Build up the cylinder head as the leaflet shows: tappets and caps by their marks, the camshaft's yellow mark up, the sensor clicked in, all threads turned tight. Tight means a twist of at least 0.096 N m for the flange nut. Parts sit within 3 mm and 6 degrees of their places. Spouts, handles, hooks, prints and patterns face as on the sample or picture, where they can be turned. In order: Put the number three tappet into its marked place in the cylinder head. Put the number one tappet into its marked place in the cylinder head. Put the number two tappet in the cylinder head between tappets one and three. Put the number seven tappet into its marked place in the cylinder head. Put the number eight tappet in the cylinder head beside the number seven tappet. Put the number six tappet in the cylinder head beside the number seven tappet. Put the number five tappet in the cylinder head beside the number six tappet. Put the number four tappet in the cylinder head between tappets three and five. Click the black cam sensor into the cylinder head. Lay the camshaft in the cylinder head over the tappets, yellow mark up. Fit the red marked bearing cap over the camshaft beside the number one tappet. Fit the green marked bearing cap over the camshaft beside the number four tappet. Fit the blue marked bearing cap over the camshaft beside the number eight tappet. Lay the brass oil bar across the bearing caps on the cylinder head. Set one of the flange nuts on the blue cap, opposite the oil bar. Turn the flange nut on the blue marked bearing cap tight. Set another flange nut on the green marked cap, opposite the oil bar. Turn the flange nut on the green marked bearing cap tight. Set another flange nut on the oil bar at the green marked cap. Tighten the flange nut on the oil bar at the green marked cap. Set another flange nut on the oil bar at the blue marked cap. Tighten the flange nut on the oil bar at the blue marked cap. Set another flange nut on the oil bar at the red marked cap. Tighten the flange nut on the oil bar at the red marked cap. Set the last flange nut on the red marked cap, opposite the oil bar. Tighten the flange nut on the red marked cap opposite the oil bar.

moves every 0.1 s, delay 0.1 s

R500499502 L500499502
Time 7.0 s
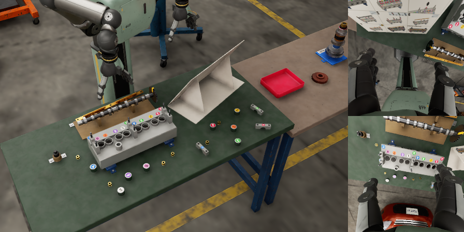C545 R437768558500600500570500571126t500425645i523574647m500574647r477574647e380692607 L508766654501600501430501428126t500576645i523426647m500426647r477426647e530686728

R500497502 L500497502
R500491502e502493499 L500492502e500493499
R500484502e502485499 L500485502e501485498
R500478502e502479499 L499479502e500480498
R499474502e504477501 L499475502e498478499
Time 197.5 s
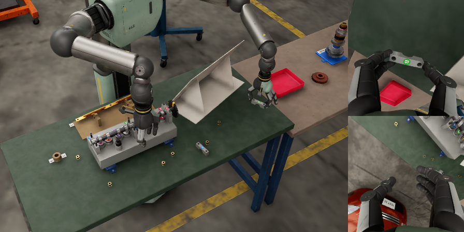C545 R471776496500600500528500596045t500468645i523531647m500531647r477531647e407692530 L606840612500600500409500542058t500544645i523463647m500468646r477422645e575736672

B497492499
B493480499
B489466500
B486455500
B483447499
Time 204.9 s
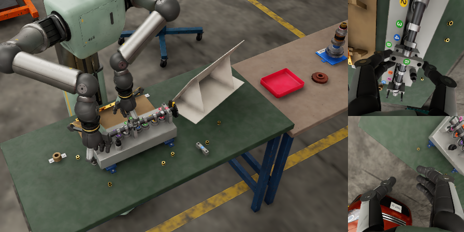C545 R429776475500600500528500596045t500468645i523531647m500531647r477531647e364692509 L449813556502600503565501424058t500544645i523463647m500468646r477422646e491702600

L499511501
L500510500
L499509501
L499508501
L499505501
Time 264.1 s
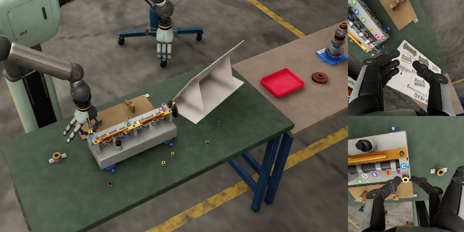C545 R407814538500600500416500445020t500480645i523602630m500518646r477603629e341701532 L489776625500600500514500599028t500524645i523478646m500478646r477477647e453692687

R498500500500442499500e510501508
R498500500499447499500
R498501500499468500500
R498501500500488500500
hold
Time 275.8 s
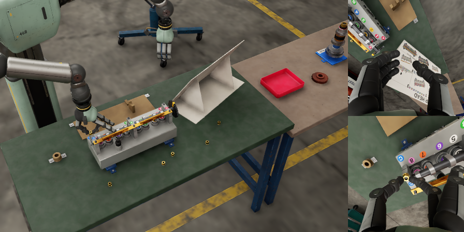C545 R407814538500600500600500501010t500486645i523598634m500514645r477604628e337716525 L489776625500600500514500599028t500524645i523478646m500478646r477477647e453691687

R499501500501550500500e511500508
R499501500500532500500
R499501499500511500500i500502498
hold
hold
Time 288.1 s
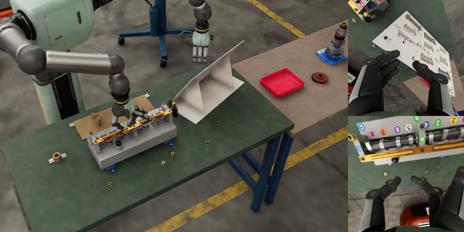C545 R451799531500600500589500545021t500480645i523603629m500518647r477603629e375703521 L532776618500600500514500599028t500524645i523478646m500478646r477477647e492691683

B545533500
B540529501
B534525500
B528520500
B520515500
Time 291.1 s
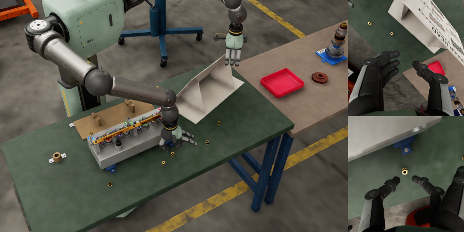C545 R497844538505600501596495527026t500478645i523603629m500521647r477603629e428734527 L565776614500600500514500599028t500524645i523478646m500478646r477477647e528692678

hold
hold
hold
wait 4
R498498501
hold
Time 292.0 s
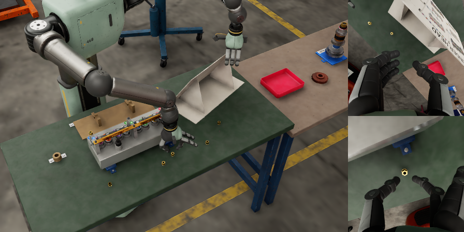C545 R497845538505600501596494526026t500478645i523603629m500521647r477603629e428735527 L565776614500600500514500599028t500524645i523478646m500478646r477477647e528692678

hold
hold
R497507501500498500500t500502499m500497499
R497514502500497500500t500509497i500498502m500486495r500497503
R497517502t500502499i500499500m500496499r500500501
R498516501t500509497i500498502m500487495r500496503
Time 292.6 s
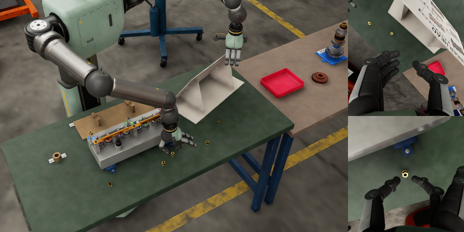C545 R496848539505600502596495529020t500480644i523602629m500517645r477602629e428737528 L565776614500600500514500599028t500524645i523478646m500478646r477477647e528692678

R497509500t500497502i500501499m500506503r500501499
R497503500i500504497r500502498
Rt500495502i500503497m500509503r500504496
Rm500504501r500504496
Rt500501500m500498500r500503497
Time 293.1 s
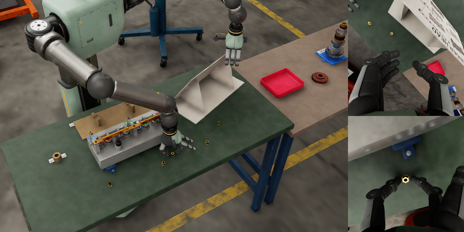C545 R496852539505600502596495529020t500480645i523602630m500518646r477600632e429740529 L565776614500600500514500599028t500524645i523478646m500478646r477477647e528692678

Rt500505500m500495500
hold
Rt500505500m500495500
Rt500505500m500495500
Rt500505500m500495500
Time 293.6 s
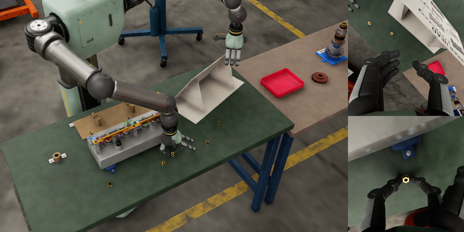C545 R496852539505600502596495529013t500484645i523603629m500514647r477599632e429740529 L565776614500600500514500599028t500524645i523478646m500478646r477477647e528692678

Rt500504498i500499501m500494497r500503497
Rt500508496i500494505m500486493r500499500
Rt500512494m500480490r500496503
Ri500494505m500482492r500495504
Rt500512495i500494505m500482492r500496503
Ri500494505r500498502
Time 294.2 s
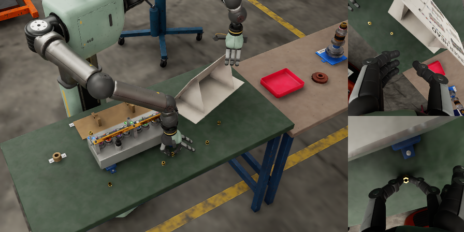C545 R496852539505600502596495529008t500486644i523597633m500512646r477593637e428740529 L565776614500600500514500599028t500524645i523478646m500478646r477477647e528692678

Ri500493505r500498501
Ri500493504
R498498500i500495503r500498501
R498489500i500494503r500496502
R498476500i500493504r500495503
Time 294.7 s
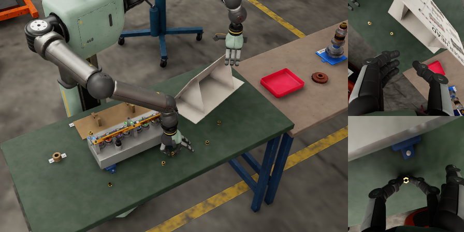C545 R496852539505600502596495529008t500486644i523588640m500512646r477589640e428740529 L565776614500600500514500599028t500524645i523478646m500478646r477477647e528692678

R498459500e501474496
R498445501i500495503r500495502e500464495
R497438500
R496439501
R492452502500498501500r500496502
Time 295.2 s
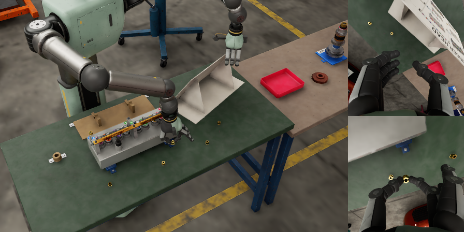C545 R496828539506600501596494529008t500486644i523580644m500512646r477581643e425724523 L565776614500600500514500599028t500524645i523478646m500478646r477477647e528692678

R490467504500493501500
R488478505500481500500
R487483505500468500500e499482502
R484486505499458500500e499480503
R483488507499452499500e499480504
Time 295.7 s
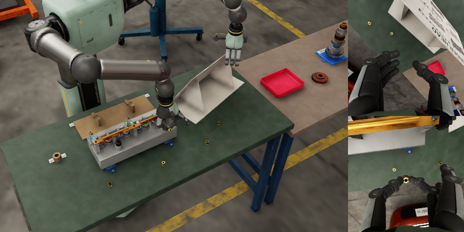C545 R492810541505600503584495554008t500486644i523580645m500512646r477578645e420711520 L565776614500600500514500599028t500524645i523478646m500478646r477477647e528691678

R483492507499451500500e500482505
R483494506499450500500e502483507
R484496507499450500500e503484508
R484497507499450500500e504486509
R484498507500450500500e504485510
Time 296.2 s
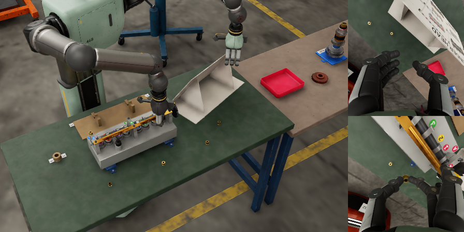C545 R484806545501600504507496600008t500486644i523580645m500512646r477578645e418700521 L565776614500600500514500599028t500524645i523478646m500478646r477477647e528691678

R484498506500450500500
R485498506499450500500
R485499506499450500500
R485499506499450500500
R485499506499450500500
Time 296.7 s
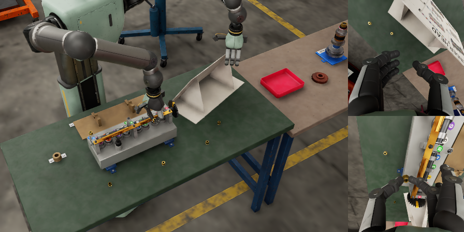C545 R476805548496600502423496564008t500486644i523580645m500512646r477578645e418691526 L565776614500600500514500599028t500524645i523478646m500478646r477477647e528692678

R485499506499450500500e504493508
R485499506499450500500
R485499506499450500500e502495505
R485499506499450500500e501497503
R485499507499450500500
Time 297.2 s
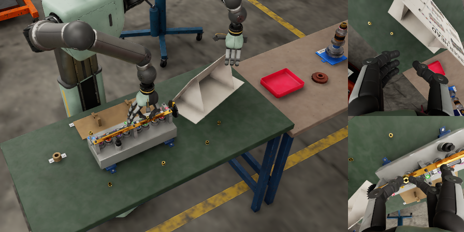C545 R469805551496600496403495474008t500486644i523580645m500512646r477578645e417684529 L565776614500600500514500599028t500524645i523478646m500478646r477477647e528692678

R484498507499450500500e499495503
R483498507499450500500e497497500
R483499506499450500500
R482499507499450500500
R481500508499450501500
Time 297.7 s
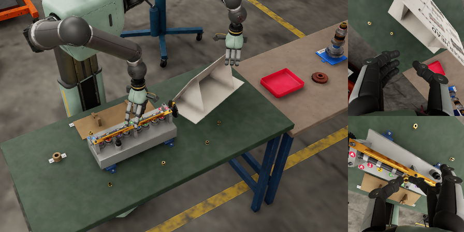C545 R461804555500600492465493407008t500486644i523580645m500512646r477578645e414680530 L565776614500600500514500599028t500524645i523478646m500478646r477477647e528692678

R479501508499451501500e497497499
R479501508499455500500e496502494
R480503507499465500500e498503495
R482505506500476500500e501503499
R486509506500488500500e505506500
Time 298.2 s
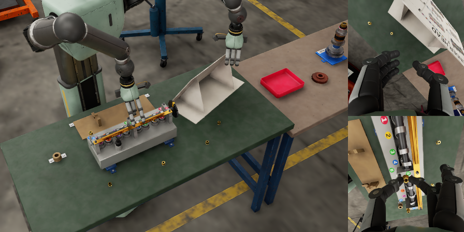C545 R451805559504600492547491412008t500486644i523580645m500512646r477578645e411677529 L565776614500600500514500599028t500524645i523478646m500478646r477477647e528691678

R489512505
R492510503
R496504501
R497501500
hold
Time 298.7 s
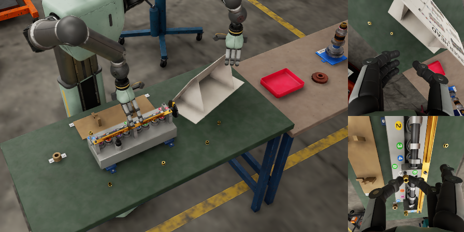C545 R447810561505600493556491417008t500486644i523580645m500512646r477578645e413680528 L565776614500600500514500599028t500524645i523478646m500478646r477477647e528692678

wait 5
R499500500
hold
hold
hold
Ri500506497r500508496
Ri500508496
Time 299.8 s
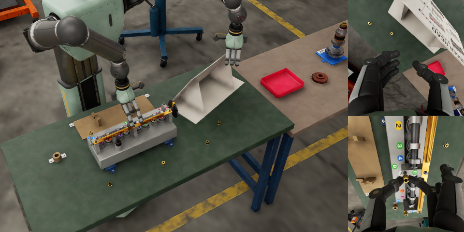C545 R447810561505600493556491417008t500486644i523580645m500512646r477578645e413680528 L565776614500600500514500599028t500524645i523478646m500478646r477477647e528692678

Ri500508496r500508496
Ri500507496r500508495
Rr500508495
Ri500503498r500508495
Ri500503498r500507495
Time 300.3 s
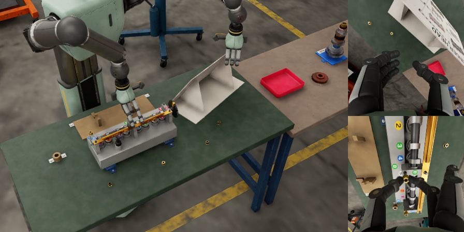C545 R447810561505600493556491417008t500486644i523590639m500512646r477590638e413680528 L565776614500600500514500599028t500524645i523478646m500478646r477477647e528692678

Ri500503498r500507495
hold
hold
R499502501
R500504501
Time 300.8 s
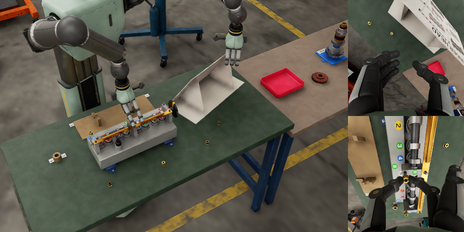C545 R447810561505600493556491417008t500486644i523593637m500512646r477599633e413680528 L565776614500600500514500599028t500524645i523478646m500478646r477477647e528692678

R500505501
R499506501
R498506500
R498506500
R498505500
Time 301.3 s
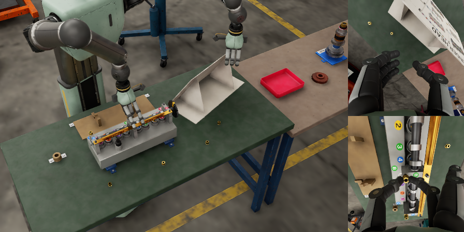C545 R448813561505600493556491417008t500486644i523593637m500512646r477599633e415683528 L565776614500600500514500599028t500524645i523478646m500478646r477477647e528692678

R498504500
R499503500
hold
hold
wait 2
R498500500501511500500e498514489
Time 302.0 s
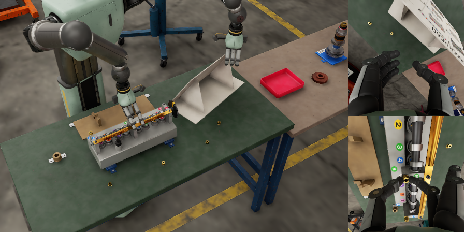C545 R448814561505600493556491417008t500486644i523593637m500512646r477599633e416684528 L565776614500600500514500599028t500524645i523478646m500478646r477477647e528692678

R498500500503525500500
R498501499504539500500
R498501499504550500500
R498500499504556500500
R498500499504557501500
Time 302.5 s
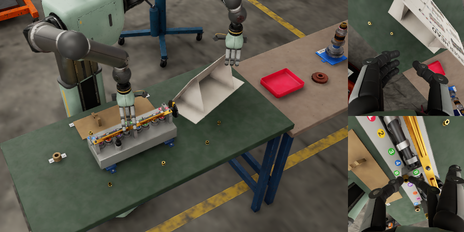C545 R447815561503600496504496400008t500486644i523593637m500512646r477599633e413690522 L565776614500600500514500599028t500524645i523478646m500478646r477477647e528692678

R498501499504556501500e497512493
R498501499503556501500
R498501500502557501500
R498500500501557501500
R498500500500556501500e502510497
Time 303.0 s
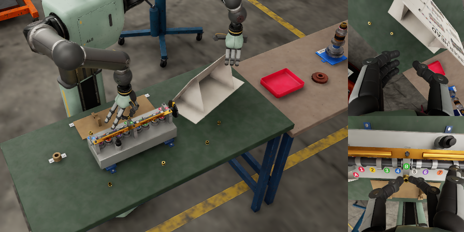C545 R447815561500600500414500449008t500486644i523593637m500512646r477599633e409696516 L565776614500600500514500599028t500524645i523478646m500478646r477477647e528692678

R498500500500557501500
R499501500500557501500
R499500500500557500500e501509498
R499500500500557500500
R499500500501557500500
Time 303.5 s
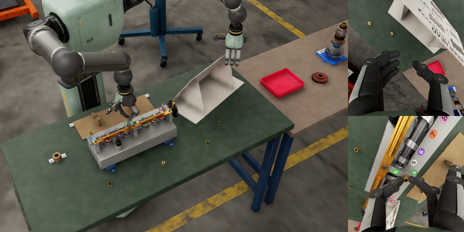C545 R447815561500600500414500551008t500486644i523593637m500512646r477599633e407701513 L565776614500600500514500599028t500524645i523478646m500478646r477477647e528692678

R500500500501556500500
R500500500500557501500e503509499
R500500499500557501500
R500500499500556500500
R500500499500557500500e501508499
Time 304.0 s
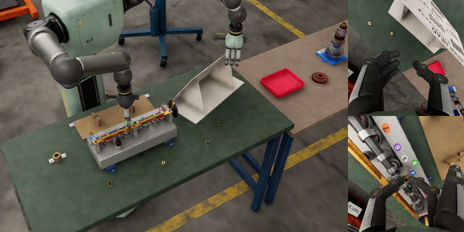C545 R447815561499600500503500600008t500486644i523593637m500512646r477599633e406707511 L565776614500600500514500599028t500524645i523478646m500478646r477477647e528692678

R500500499500557500500e503503501
R500500499500557501500e503502500
R499500498500557501500
R499500498500557500500e500507498
R499500498500553500500
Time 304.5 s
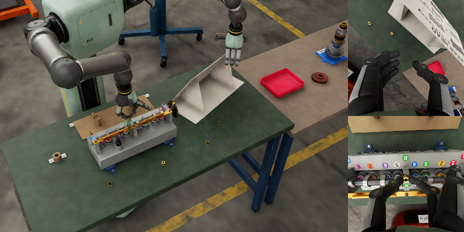C545 R447815561499600500589501545008t500486644i523593637m500512646r477599633e405710510 L565776614500600500514500599028t500524645i523478646m500478646r477477647e528691678

R499500498500534500500
hold
hold
hold
Rt500506498i500501499m500491497r500501499
R499500498500497500500t500501500i500501500m500499500r500499500
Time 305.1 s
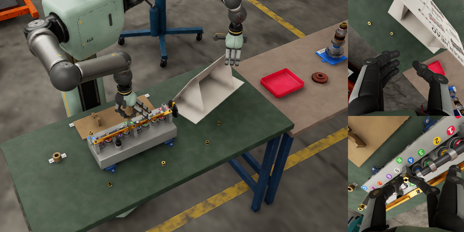C545 R447815562500600500600500496008t500486644i523593637m500512646r477599633e405712509 L565776614500600500514500599028t500524645i523478646m500478646r477477647e528691678

R499500498500494500500t500499500m500501500r500500501
R499500498499488499500
R499500499499470499500t500499499i500501500m500501499e506493505
R498500500499452499500i500499501
R498500501500445499500t500498499i500499501m500503500
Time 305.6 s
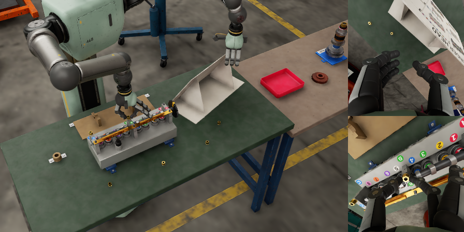C545 R447815561500600500598500519013t500484645i523594637m500514646r477598633e405711510 L565776613500600500514500599028t500524645i523478646m500478646r477477647e528692678

R498500501500443500500i500499501m500503500e506492505
R498500500499443500500
R498499500499443499500t500499500i500503498m500501500r500501499
R498500500500443499500i500506495r500503498e505491505
R499500500500443499500t500499501i500505496r500504497
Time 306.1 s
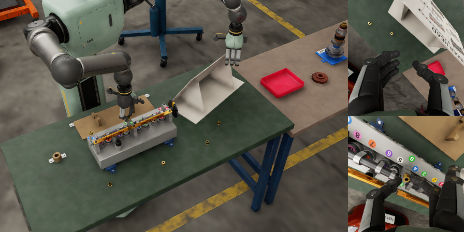C545 R447815561500600499530501595018t500482644i523593637m500517646r477598633e406706511 L565776614500600500514500599028t500524645i523478646m500478646r477477647e528692678

R499500500500444499500i500506495
R498500500500443499500i500505496e505491506
R498500500499442499500i500504496
R499499501499443499500r500502498
R498500501500443499500i500501499r500502498
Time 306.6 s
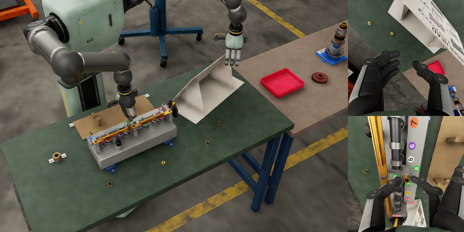C545 R447815561500600500431500572019t500481645i523601631m500517646r477601631e408701514 L565776614500600500514500599028t500524645i523478646m500478646r477477647e528692678

R498500500500443499500e506490508
R498500500499444499500i500503498
R498499500499443499500i500504496
R498500500500443499500i500503497r500503497
R498500500500443499500e506491508
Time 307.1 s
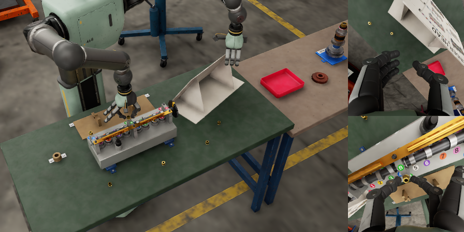C545 R447815561500600499404500473019t500481645i523601631m500517646r477601631e409696517 L565776614500600500514500599028t500524645i523478646m500478646r477477647e528692678

R498500500500443499500
R498500500499443499500
R499500500499443499500e507491510
R499499501500442499500
R498499500500444500500e502503500
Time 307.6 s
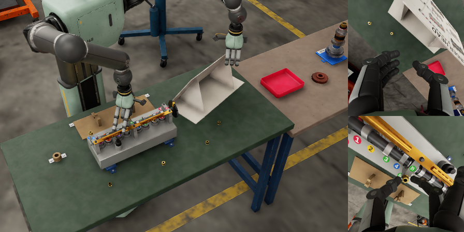C545 R447815561500600500479500402019t500481645i523603629m500517646r477601631e411690521 L565776614500600500514500599028t500524645i523478646m500478646r477477647e528692678

R498500500500447499500
R498501500500467499500
hold
hold
R498499500500500500500
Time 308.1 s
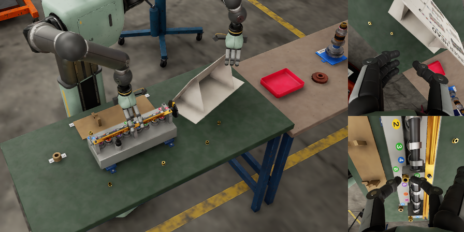C545 R447815561500600500549500413019t500481645i523603629m500517646r477601631e411690521 L565776613500600500514500599028t500524645i523478646m500478646r477477647e528692678

hold
R498500500
Rt500503501i500501499m500498501r500502498
Rt500507499m500495499
Rm500494498
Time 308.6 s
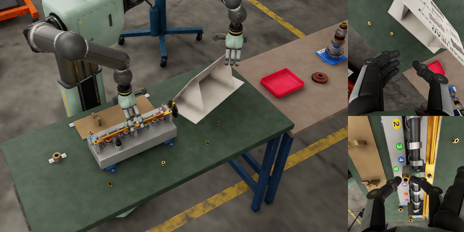C545 R447815561500600500549500413017t500482645i523603629m500517647r477600631e411690521 L565776614500600500514500599028t500524645i523478646m500478646r477477647e528692678

Rt500508498m500494498r500502498
Rt500508497m500495498
Rt500508497m500495498r500502498
Rm500494498r500502498
Rr500502498
Rr500502498
Rr500502498
Rr500502498
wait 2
R499499499500523500500
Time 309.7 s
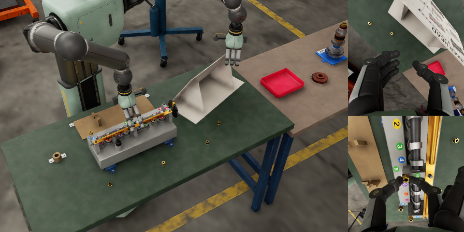C545 R447815561500600500549500413010t500486645i523604628m500513645r477597634e411690521 L565776614500600500514500599028t500524645i523478646m500478646r477477647e528692678

R499499499500546500500
R499500499500555501500
R499500499500555501500e501510495
R499499499500555500500
R498500499500556500500
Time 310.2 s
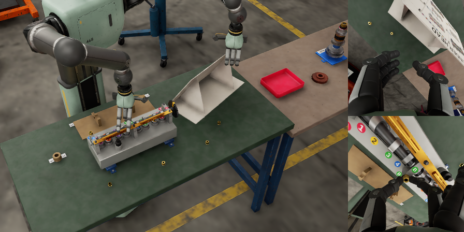C545 R447815561500600500477500403010t500486645i523604628m500513646r477597634e410694518 L565776614500600500514500599028t500524645i523478646m500478646r477477647e528692678

R498500499500556501500e500510496
R498499499500556501500
R498500499500555500500
R498500499500555500500e500510496
R498499499501555501500
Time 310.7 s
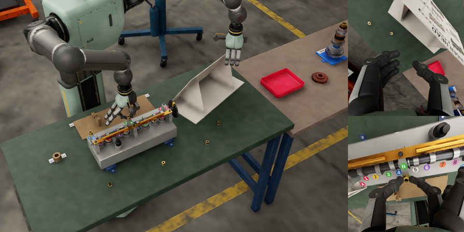C545 R447815561500600500405500470010t500486645i523604628m500514646r477597634e408699515 L565776614500600500514500599028t500524645i523478646m500478646r477477647e528692678

R498499499501555501500
R498500499500555501500e501510497
R498500500500555501500
R498499500500554500500e501507499
R498499500500554500500
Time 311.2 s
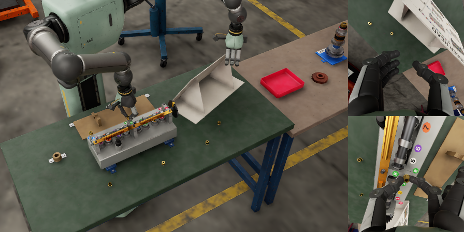C545 R447815561500600500426500567010t500487645i523604628m500514646r477597634e407704512 L565776614500600500514500599028t500524645i523478646m500478646r477477647e528691678

R498499500500555501500
R498500500501555501500
R498500500501554500500e500508498
R499499500500555500500
R499499500500554501500
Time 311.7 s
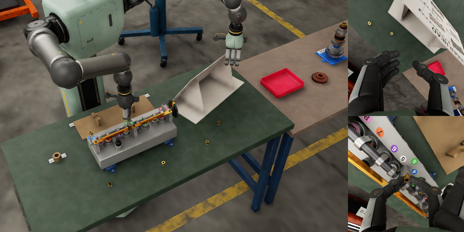C545 R447815561500600500519500598010t500487644i523604628m500515646r477597634e405709510 L565776614500600500514500599028t500524645i523478646m500478646r477477647e528692678

R499499500501554500500e500508499
R499499500501555500500
R499499500500554500500
R500500500500554501500e503508500
R500500500500551501500
